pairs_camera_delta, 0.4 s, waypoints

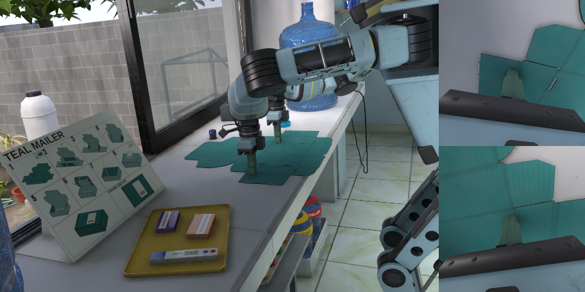R 226 -24 1618, 11 94 31, 37 -33 87, 0. L 107 80 1348, 11 94 31, 39 -33 86, 0. Base. Camera 524, -11 -94 -31

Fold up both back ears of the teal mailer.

R: position x=-20 y=+2 z=+3 rotation rx=-0.1 ry=+0.0 rz=+0.1 grip=+10 | L: position x=-18 y=+2 z=+3 rotation rx=-0.4 ry=-0.2 rz=-0.3 | base forward=+0 left=+0 turn_left=+0.0
